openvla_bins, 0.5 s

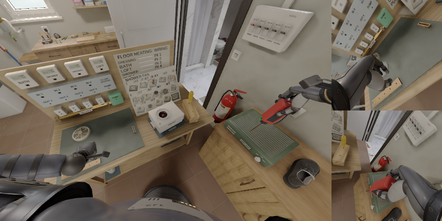R 454 -5 433, 0 64 77, 28 -74 62, 35, tips 27 22 124, 20 73 126, 3 71 125, -13 63 121, -28 67 109. L -389 243 610, -17 65 74, 34 74 -58, 8, tips 15 -31 124, 15 -63 126, 6 -44 74, -9 -40 66, -21 -39 59. Base. Head 8 50. Camera 718, 0 -64 -77

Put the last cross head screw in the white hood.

128 128 128 128 128 128 53 128 128 128 128 128 128 128 128 128 128 128 128 128 128 128 50 166 109 125 112 107 19 128 128 128 128 128 128 128 128 128 128 128 128 128 128 128 128 128 128 128 128
